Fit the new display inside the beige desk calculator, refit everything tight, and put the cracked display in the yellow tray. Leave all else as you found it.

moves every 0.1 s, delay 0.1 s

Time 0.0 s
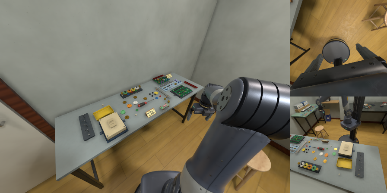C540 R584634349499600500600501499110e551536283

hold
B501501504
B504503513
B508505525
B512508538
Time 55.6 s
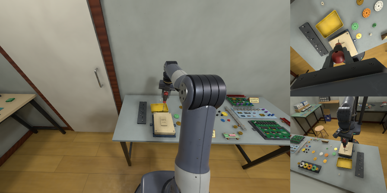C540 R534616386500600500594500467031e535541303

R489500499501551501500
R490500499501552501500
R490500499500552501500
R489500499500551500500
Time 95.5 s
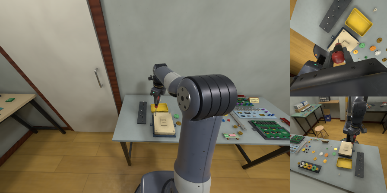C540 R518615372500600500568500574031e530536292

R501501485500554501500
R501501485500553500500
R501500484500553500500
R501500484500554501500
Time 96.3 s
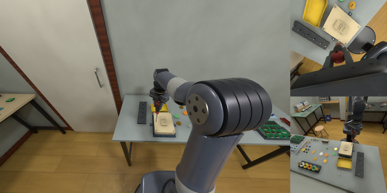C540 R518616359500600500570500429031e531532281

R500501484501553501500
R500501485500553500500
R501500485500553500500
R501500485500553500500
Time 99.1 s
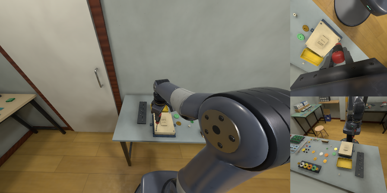C540 R517623345500600500456500410031e533530270

R501504500500442500500
R501503500500442500500
R500503500500442500500
R500503500500442500500
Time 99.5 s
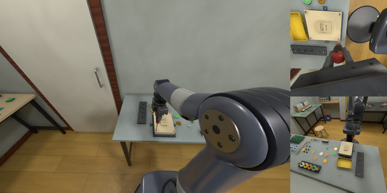C540 R518623345500600500541500409031e533530270

R500503500500441500500
R500503500500442500500
R500503500500442500500
R500503500500442500500
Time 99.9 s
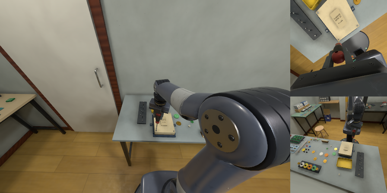C540 R518623345500600500596500473031e533530270

R500503500500442500500
R500503500500442500500
R500503500500442499500
R500503500500442499500
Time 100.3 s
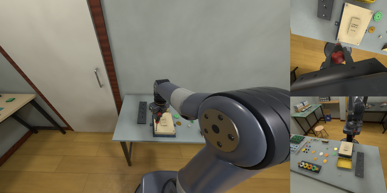C540 R517623345500600500582500557031e533530270

R500503500500442500500
R500503500500443500500
R500503500500442500500
R500503500500442500500
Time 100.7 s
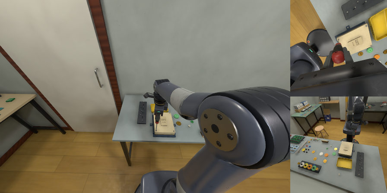C540 R517623345500600500509500600031e533530270

R500503499501442500500
R500504499501443500500
R500504500500442500500
R500504500500441500500
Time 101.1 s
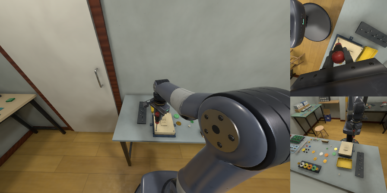C540 R517623345500600500430500571031e533530270

R500504499500446500500
R500504499501467500500
R501504500500488500500
hold
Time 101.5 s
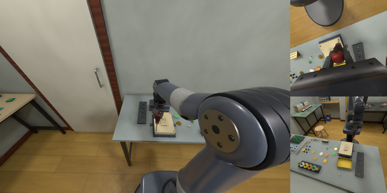C540 R517623345500600500400500507031e533530270

hold
R500498500501505500500
R500493500501511500500
R501492500500519500500
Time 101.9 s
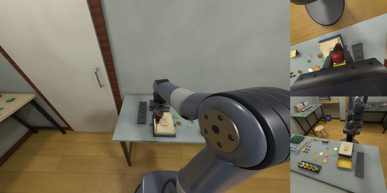C540 R517623345500600500400500507031e533530270

R501496500500527501500
R501499500500539501500
R501499500500551500500
R500499500500556500500
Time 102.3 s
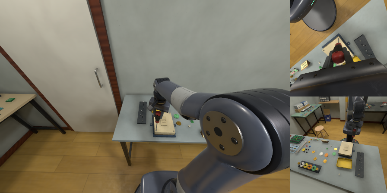C540 R517621345500600500412500548031e533529269

R500500500500556501500
R501500499500557501500
R501499499500557500500
R501499500500557500500
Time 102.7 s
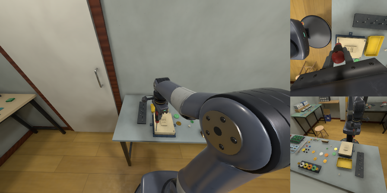C540 R517621345500600500479500598031e533530269

R501500500500557501500
R501500500500558501500
R501499499500558500500
R501499499500557500500
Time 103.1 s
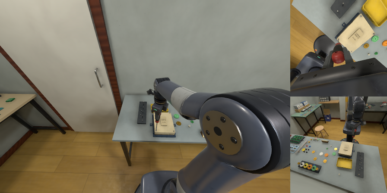C540 R517621345500600500561500579031e533530269

R501500499500556501500
R501500500500557501500
R501499500500558501500
R500499499500558500500
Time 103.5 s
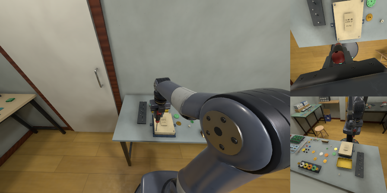C540 R518621345500600500600500505031e533530269

R500499499500557500500
R500500499501557500500
R501500499501557501500
R501499499500557501500
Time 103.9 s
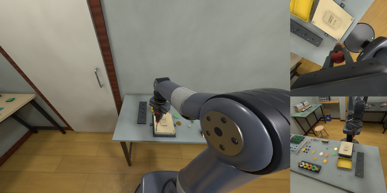C540 R517621345500600500568500426031e533529269

R501499500500555501500
R500501500500542500500
R500504499500526500500
R500507499500509500500
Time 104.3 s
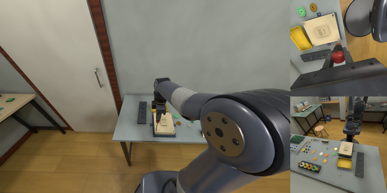C540 R517621345500600500497500400031e533529269

R501508500500495500500
R501505500500473500500
R501503500500453500500
R501503500500444500500
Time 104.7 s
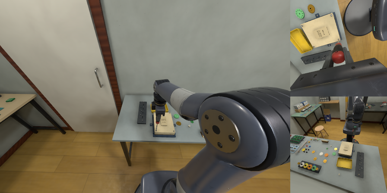C540 R517623345500600500506500400031e533530270

R501504500500443500500
R500504500500443500500
R500504500500442499500
R500504500500442499500
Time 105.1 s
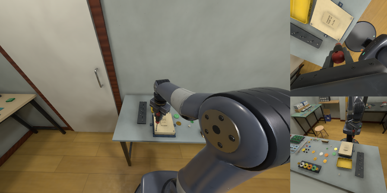C540 R518623345500600500579500438031e533530270

R501504500500442500500
R501504500500442500500
R500504500500442500500
R500504500500442499500
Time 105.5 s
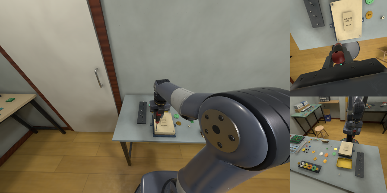C540 R517623345500600500598500520031e533530270

R500504500500442499500
R500504500500442500500
R500504500500442500500
R500504500500443500500
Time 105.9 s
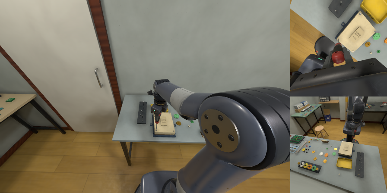C540 R517623345500600500548500588031e533530270

R500504500500443500500
R500504500500442500500
R500504500500441500500
R500504499500442500500
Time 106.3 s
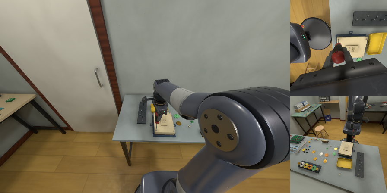C540 R517623345500600500465500594031e533530270

R500504499500443500500
R501504499500442500500
R501504500500446500500
R501504500500466500500
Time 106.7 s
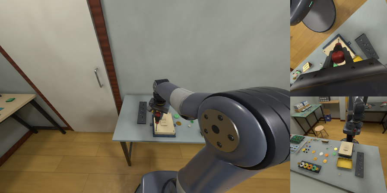C540 R517623345500600500406500534031e533530270

R500504500500488500500
hold
hold
R501498500501504500500
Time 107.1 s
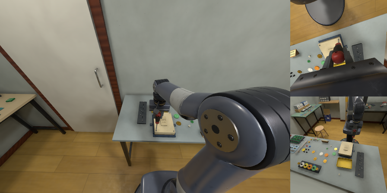C540 R517623345500600500400500505031e533530270

R501493500501510501500
R501492500500518501500
R501496500500527500500
R500499500500540500500
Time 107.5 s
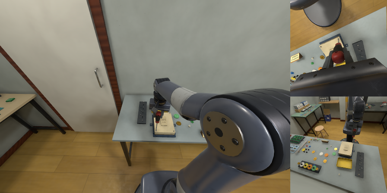C540 R517621345500600500402500521031e533529269

R500499500500551500500
R501499500500555501500
R501500500500556501500
R501500499500558501500
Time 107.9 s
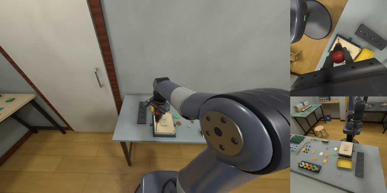C540 R517621345500600500439500579031e533529269

R501500499500557500500
R501499500500557500500
R501499500500558501500
R501500499500558501500
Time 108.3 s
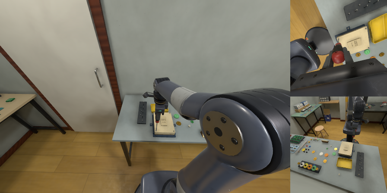C540 R517621345500600500522500598031e533530269

R501500499500557501500
R501499500500557501500
R501499500500557500500
R500500499500557500500
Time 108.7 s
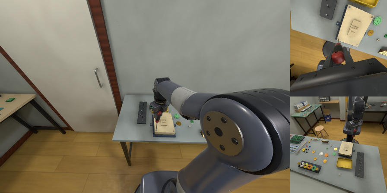C540 R518621345499600500589500546031e533529269

R500500499500557501500
R501499499500557501500
R501499499500557501500
R500500499500557500500
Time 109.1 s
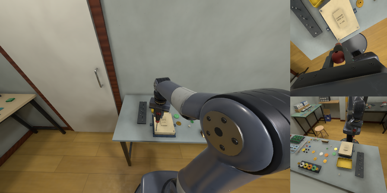C540 R518621345500600500592500462031e533529269

R500500499500557500500
R500499500501557500500
R501499500501555501500
R501501499500541501500
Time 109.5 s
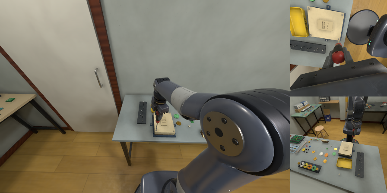C540 R517621345500600500530500405031e533529269

R500503499500525500500
R500506500500510500500
R501508500500495500500
R501506500500473500500
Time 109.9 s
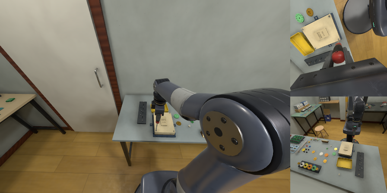C540 R517622345500600500488500401031e533530269

R501503500500453500500
R501504500500444500500
R501504500500443500500
R500504500500443500500
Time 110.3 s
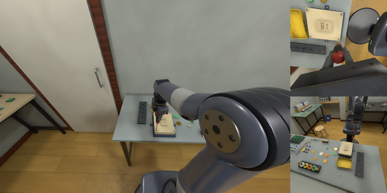C540 R517623345500600500546500411031e533530270

R500504500500443499500
R500504500500442500500
R501504500500442500500
R501504500500443500500
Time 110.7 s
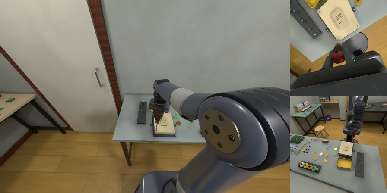C540 R517623345500600500597500477031e533530270

R500504500500442499500
R500504500500442499500
R500504500500442499500
R500504500500442500500
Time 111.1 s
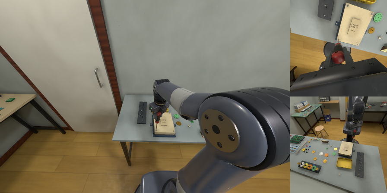C540 R517623345500600500581500559031e533530270

R500504500500442500500
R500504500500442500500
R500504500500442499500
R500504500500443499500
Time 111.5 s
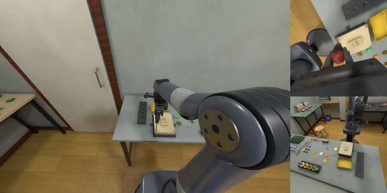C540 R517623345500600500507500600031e533530270

R500504500500442500500
R501504499500442500500
R501504499500442500500
R501504499500443500500
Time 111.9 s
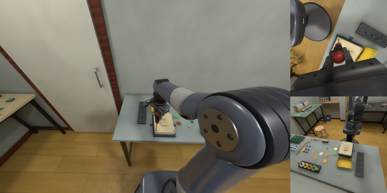C540 R517623345500600500429500570031e533530270

R500504500500446499500
R500504500500466500500
R501504500500487500500
hold
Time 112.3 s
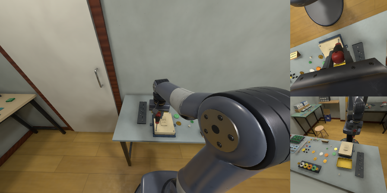C540 R517623345500600500400500507031e533530270

hold
R501498500500504500500
R501493500500511500500
R500492500501518500500
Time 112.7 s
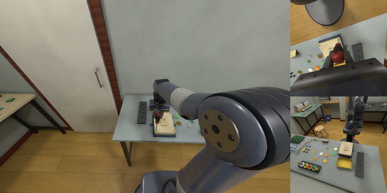C540 R517623345500600500400500507031e533530270

R500496500501526500500
R501499499500539501500
R501499500500551501500
R501499500500556500500
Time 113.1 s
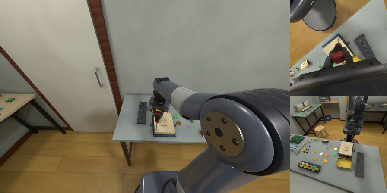C540 R517621345500600500412500548031e533529269

R501500500500557500500
R501500500500557501500
R501500499500557501500
R501499499500557501500
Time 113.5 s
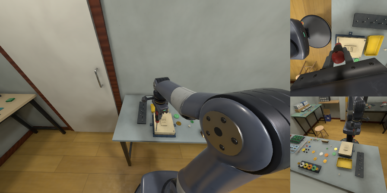C540 R517621345500600500479500598031e533529269

R501499499500557501500
R501500500500557501500
R501500500500557500500
R501500499500557500500
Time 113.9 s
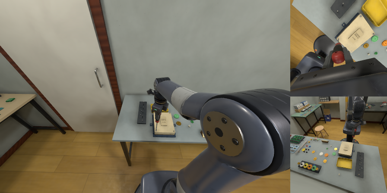C540 R517621345499600500561500579031e533529269

R500499499500557501500
R500499499500558501500
R501499499500557501500
R501500499500557501500
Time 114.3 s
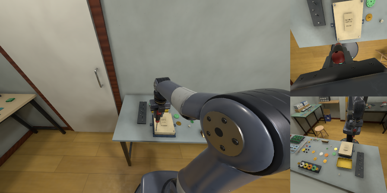C540 R517621345500600500600500504031e533529269

R500500499500558500500
R500500500500558500500
R500499500501557501500
R501499499501557501500
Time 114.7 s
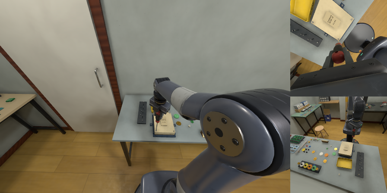C540 R517621345500600500568500426031e533529269

R500500499500555501500
R500501500500542500500
R500503500500526500500
R501506500
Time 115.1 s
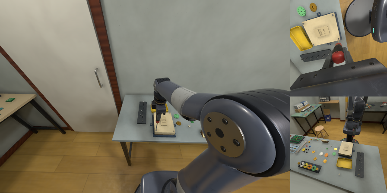C540 R517621345500600500497500400031e533529269

R501508500500495500500
R501505500500472500500
R501503499500453500500
R501503500500445500500
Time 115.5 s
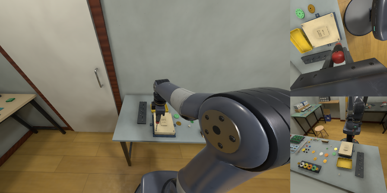C540 R517623345500600500506500400031e533530270

R501503500500443499500
R501504500500442499500
R501504500500442499500
R501504500500441499500
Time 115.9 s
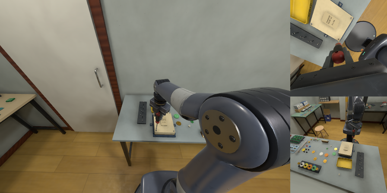C540 R517623345500600500578500437031e533530270

R501504500500442499500
R501504500500442499500
R501504500500442499500
R500504500500442499500
